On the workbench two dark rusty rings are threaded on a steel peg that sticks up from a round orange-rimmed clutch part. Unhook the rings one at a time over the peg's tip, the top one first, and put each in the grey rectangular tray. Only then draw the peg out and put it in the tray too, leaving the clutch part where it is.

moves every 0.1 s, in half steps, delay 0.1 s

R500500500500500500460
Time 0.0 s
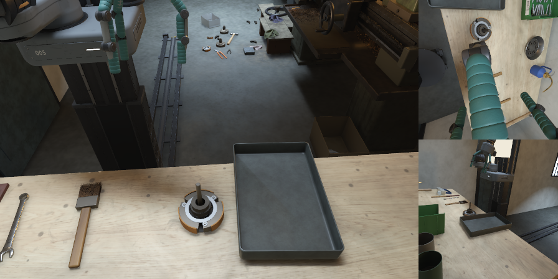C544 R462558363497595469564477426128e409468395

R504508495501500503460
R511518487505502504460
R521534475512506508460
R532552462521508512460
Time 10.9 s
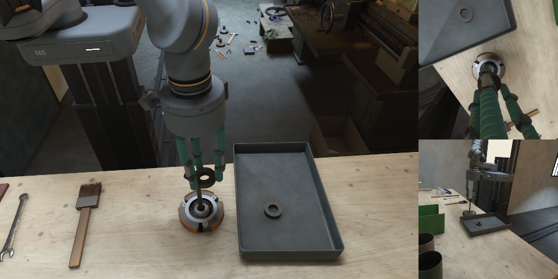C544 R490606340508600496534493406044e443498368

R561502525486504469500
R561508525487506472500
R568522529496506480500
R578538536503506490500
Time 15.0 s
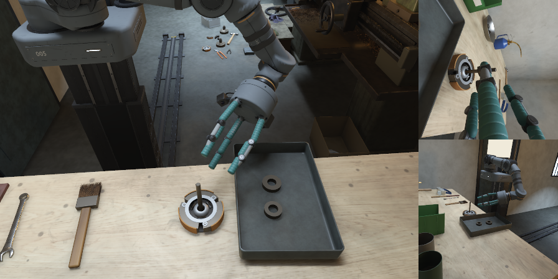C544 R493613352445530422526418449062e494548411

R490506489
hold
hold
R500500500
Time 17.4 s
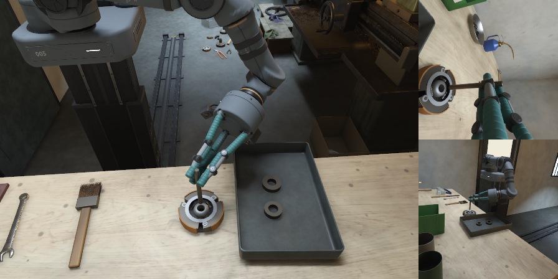C544 R484606339445528422526417451016e490538401

R500498500
hold
hold
R516498494502498496500
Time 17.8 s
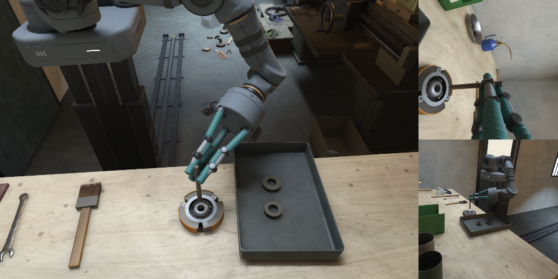C544 R484605339444528422527417451016e490538401

R535496488505498494500
R549496486514498485500
R553496486520494476500
R551496487523492471500
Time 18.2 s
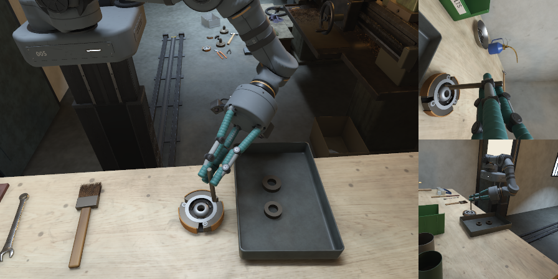C544 R493604336450541424519419444016e489533398

R547496485526494470500
R547500485526494470500
R549504486525494472500
R550508489523494471500e466474470
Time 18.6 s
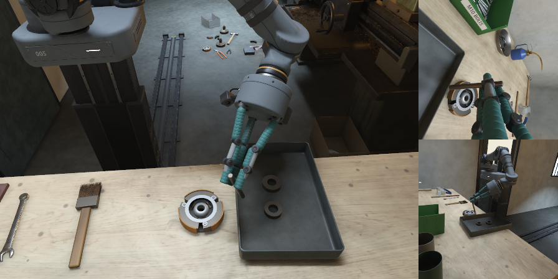C544 R502604333463561430507427432016e485524394

R548512488524492469500e466478466
R544518488526492470500
R543522490526494470500
R545528490526494470500
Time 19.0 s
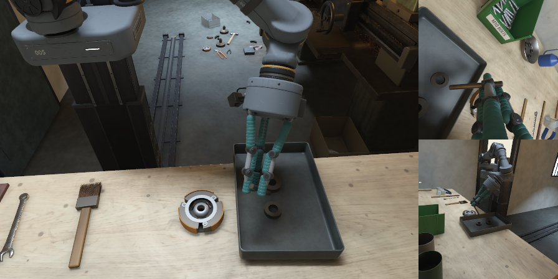C544 R514608330484581443494442419016e477518385

R542532491526492470500
R537534491526492470500
R535534492526494470500
R534536494526494470500
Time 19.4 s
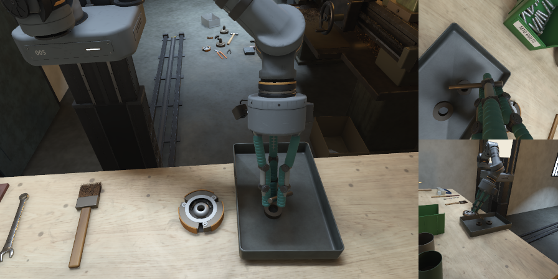C544 R523615329505591459488460409016e471519377

R532540493526494470500
R529544494526494470500
R525548494526494470500
R520552494518494477500
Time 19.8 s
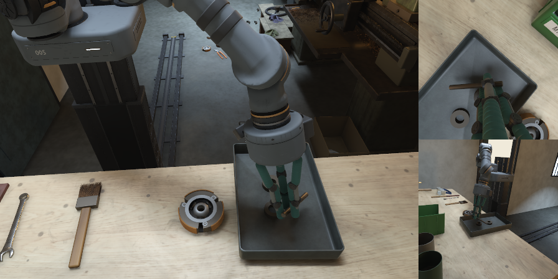C544 R530624328527594477486480403016e466524367

R516552494511496486500
R510542498
R504530500501500498516
hold
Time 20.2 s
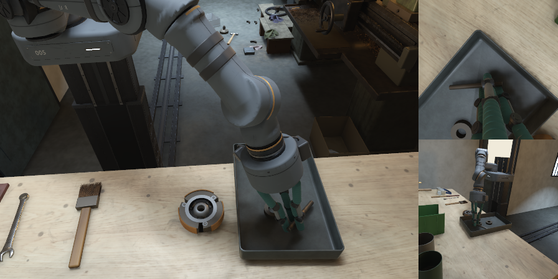C544 R533632326533593482487486402017e465531364

R497504501
hold
hold
hold
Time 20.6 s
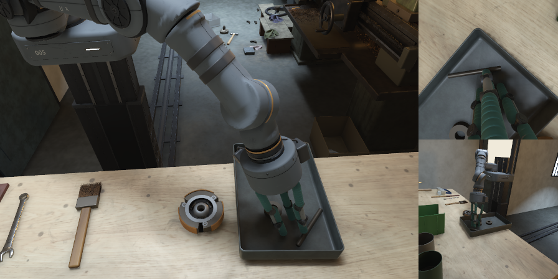C544 R532633327533593482487486402033e465532364

hold
hold
hold
R496486503
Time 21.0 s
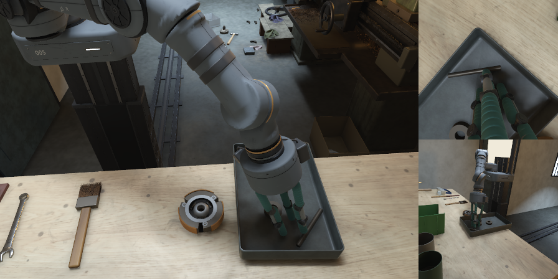C544 R532633327533593482487486402033e465532364

R494468504500500500540
R488440507500500500540
R481420511502500501540
R480414510502500501540
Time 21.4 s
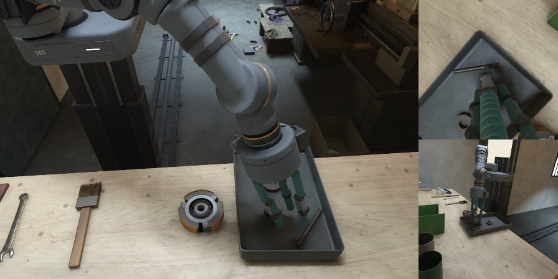C544 R530621328534592482486486402049e461521365

R480422508502500501540
R488444507500500500540
R493468505500500500534
R496486503
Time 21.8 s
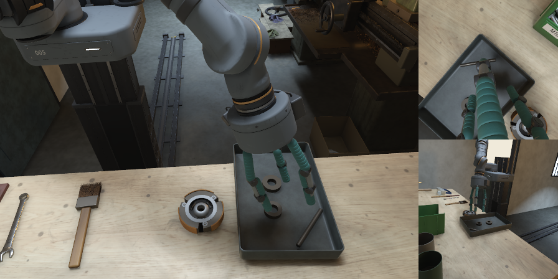C544 R527608330534592482486486402085e457511367

hold
hold
hold
hold
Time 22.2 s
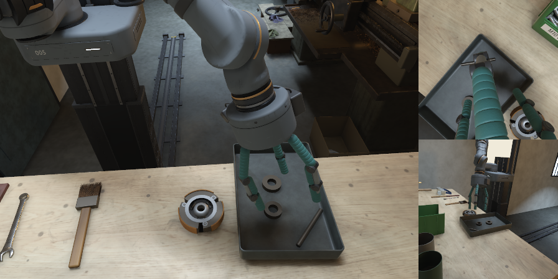C544 R526608330534592482486486402101e457510367

hold
hold
hold
hold
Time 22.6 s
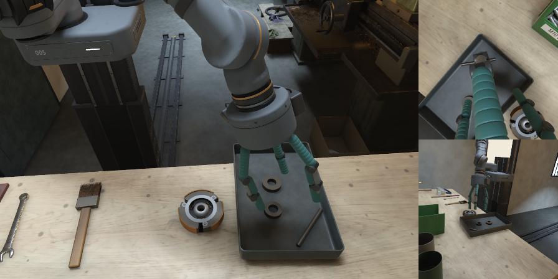C544 R526608330534592482486486402101e457511367

hold
hold
hold
hold
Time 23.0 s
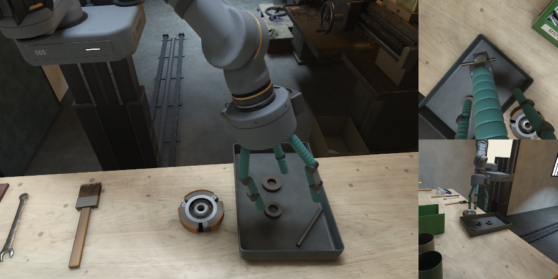C544 R526608330534592482486486402101e457511367

done
